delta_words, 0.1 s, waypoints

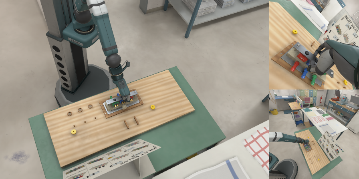R 40 1185 701, 1 100 0, 44 0 -90, 12, tips 18 28 107, 18 64 108, 6 45 63. Base. Camera 1264, 7 84 54, 100 -8 0

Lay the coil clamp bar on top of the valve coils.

R left 1 down 2 cw 1 close 12t500507496i501490496m500500500 B500500500
